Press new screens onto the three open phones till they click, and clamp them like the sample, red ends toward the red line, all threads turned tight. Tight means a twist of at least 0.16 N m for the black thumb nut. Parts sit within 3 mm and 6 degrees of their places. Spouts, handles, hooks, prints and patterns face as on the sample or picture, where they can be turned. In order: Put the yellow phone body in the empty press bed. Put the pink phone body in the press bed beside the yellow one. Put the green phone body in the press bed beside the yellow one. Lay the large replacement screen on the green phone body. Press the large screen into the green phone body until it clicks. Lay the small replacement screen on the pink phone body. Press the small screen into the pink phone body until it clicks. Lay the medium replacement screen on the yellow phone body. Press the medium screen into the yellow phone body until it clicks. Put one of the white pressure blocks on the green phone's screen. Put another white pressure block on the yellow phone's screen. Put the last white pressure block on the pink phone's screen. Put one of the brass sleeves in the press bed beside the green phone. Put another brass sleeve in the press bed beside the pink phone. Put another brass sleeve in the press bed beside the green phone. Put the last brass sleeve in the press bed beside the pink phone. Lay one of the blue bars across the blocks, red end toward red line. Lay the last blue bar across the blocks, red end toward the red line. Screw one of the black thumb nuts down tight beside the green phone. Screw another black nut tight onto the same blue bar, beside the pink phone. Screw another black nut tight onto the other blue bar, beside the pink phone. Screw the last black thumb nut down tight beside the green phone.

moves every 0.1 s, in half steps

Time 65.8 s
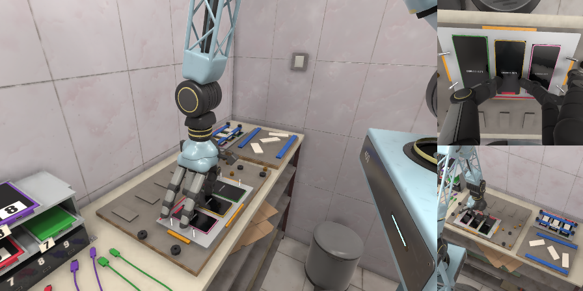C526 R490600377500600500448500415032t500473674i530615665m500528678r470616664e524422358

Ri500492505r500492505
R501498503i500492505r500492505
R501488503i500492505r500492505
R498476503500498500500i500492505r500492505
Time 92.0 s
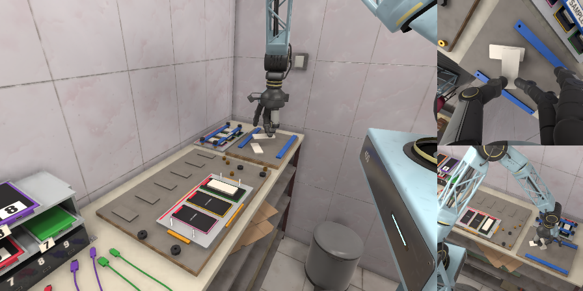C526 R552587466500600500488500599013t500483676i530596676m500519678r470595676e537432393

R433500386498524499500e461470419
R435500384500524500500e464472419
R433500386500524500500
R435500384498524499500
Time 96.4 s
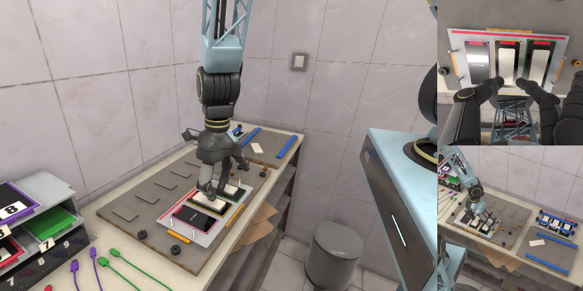C526 R501592376499600500552500586023t500476676i530624657m500522678r470624657e522418333

R542472587499524497500
R552488614499534497500t500501500
R556494622500536500500
R558500623500536500500
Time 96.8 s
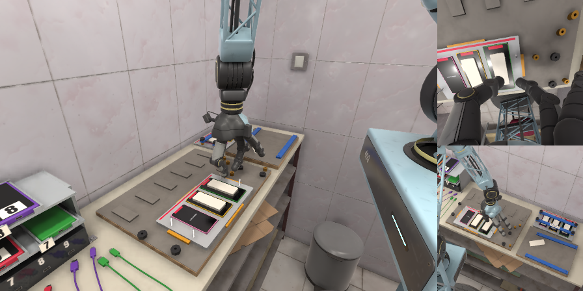C526 R512589399500600500571501571023t500476676i530624657m500522678r470624657e524418343

R557502625501536498500
R558500623501536498500e486528566
R556498622502536501500e488530567
R558500623502536501500e491534569
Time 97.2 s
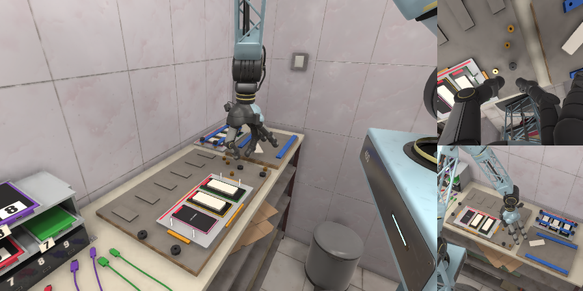C526 R524589424500600499586501551022t500476676i530624657m500522678r470624657e522423358

R558502623501536498500e493538573
R558500623501536498500e493540573
R556500622503536499500
R554506618503536499500
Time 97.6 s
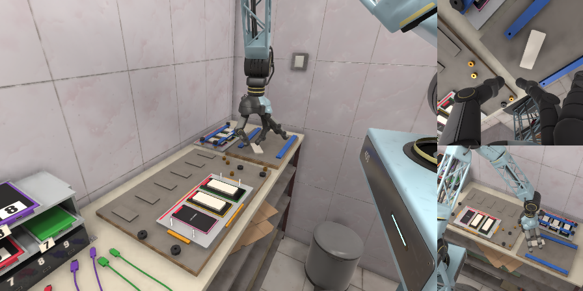C526 R534589446500600499596500530022t500476676i530624657m500522678r470624657e520432373

R549514605500532500500
R535526576500520500500
R521536544
R507526515
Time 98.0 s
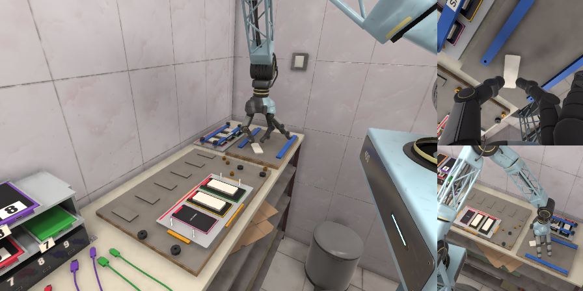C526 R542595463500600499599500514022t500476676i530624657m500522678r470624657e520441387

hold
hold
hold
hold
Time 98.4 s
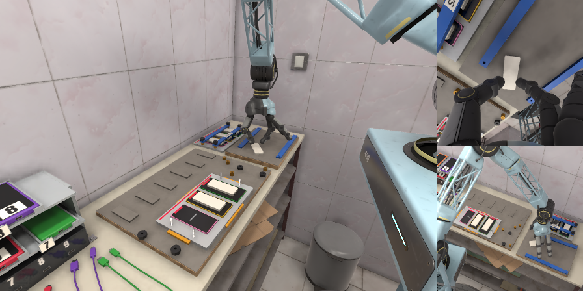C526 R542595463500600499599500515022t500476676i530624657m500522678r470624657e520442388

R503514502500506500500
R505526503502510501500
R505532503500508500500
R504524501500504500500
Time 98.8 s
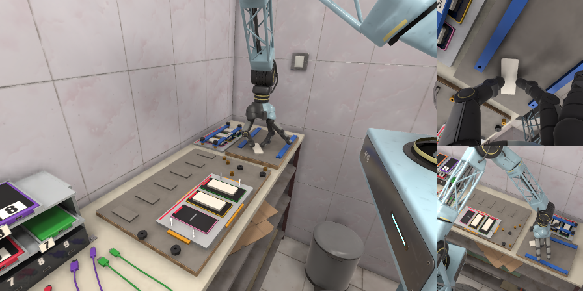C526 R543600464500600499600500510022t500476676i530624657m500522678r470624657e520444390

R503514499
hold
Rt500499500
R500504500t500501500m500499500
Rt500504500m500495500
hold
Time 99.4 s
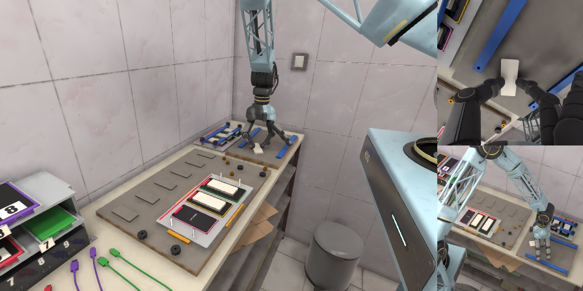C526 R543601464499600500600501509020t500477676i530624657m500521678r470624657e520445391

Rm500499500
Rt500505500m500501499
hold
Rt500505500
Rt500506500
hold
Rt500506499
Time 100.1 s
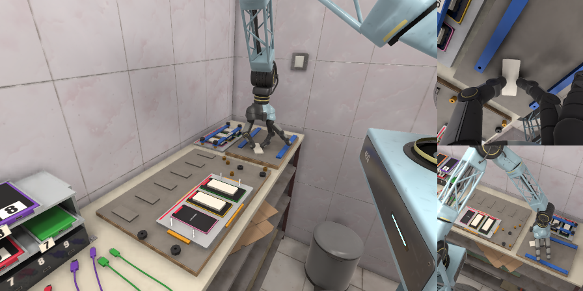C526 R542601464499600500600501510019t500481677i530624657m500523678r470624657e520445391

Rt500507499m500500501
Rt500507499
Rt500507499
Rt500507499m500499500
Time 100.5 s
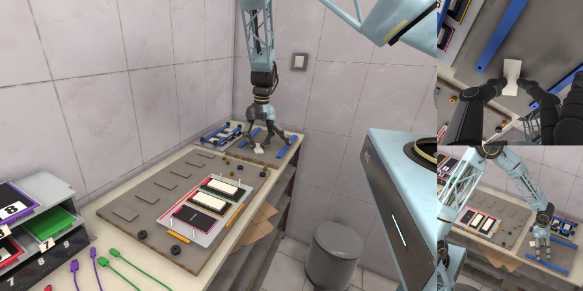C526 R542601464499600500600501509018t500483677i530624657m500524679r470624657e520445391

Rt500508499
Rm500499499
Rt500506499m500497499
Rt500505498i500499501m500492498r500499501
Rt500507497i500496504m500488497r500493506
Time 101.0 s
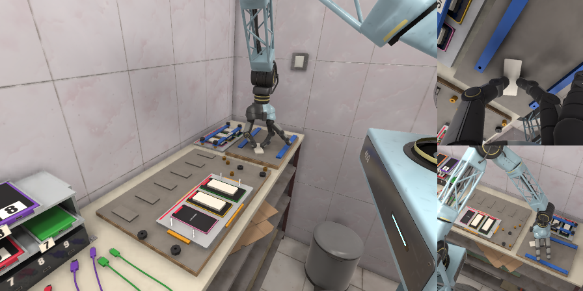C526 R543600464499600500600501509013t500486677i530624657m500523678r470624657e520445391

Rt500509496i500493506m500486496
Ri500492507r500492506
Ri500492506r500492506
Ri500492506r500492506
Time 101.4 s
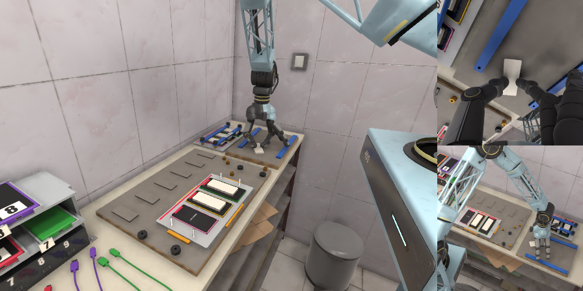C526 R543600464499600500600501509013t500486677i530615665m500522678r470615665e520445391

Ri500492506r500492505
Ri500492505r500492505
R501504498r500492505
R501486498i500497502r500492505
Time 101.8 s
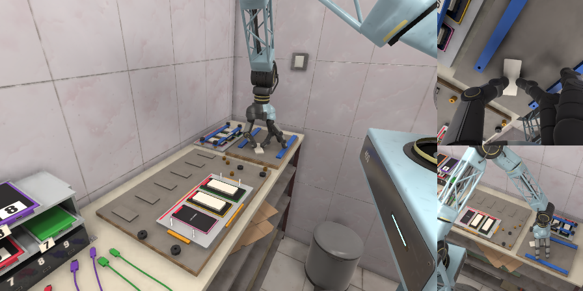C526 R543600464500600500600500509013t500486677i530606671m500522678r470606670e520445391

R499462494i500495503r500492505
R485438473501492498500i500495503r500493504e499456446
R468432444500482500500i500497501e499442424
R450452414500474500500i500498501m500487495
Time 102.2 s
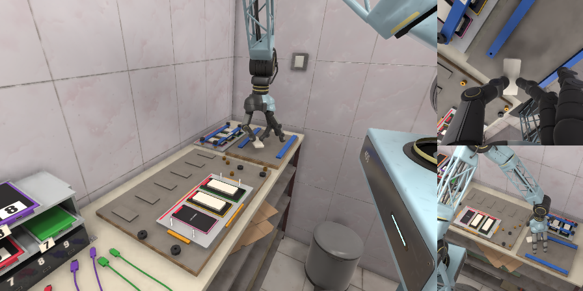C526 R539589456500600500599500517012t500486676i530602673m500522679r470598675e520437381

R444478395500470500500i500498501
R437496383498468499500i500496502
R436500382498468499500
R436500385498468499500
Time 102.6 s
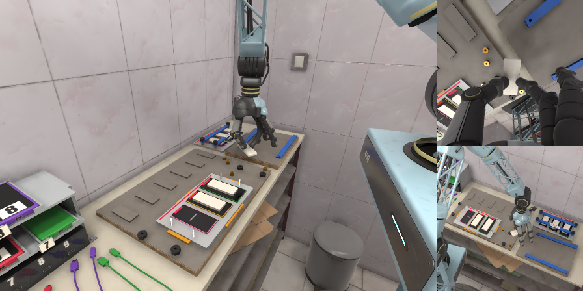C526 R526588433500600500592500539012t500486676i530599675m500522678r470597676e521427365

R436500385500470500500
R436500385500470500500i500498501e500474422
R437500383497470501500e499478424
R436500385497470501500
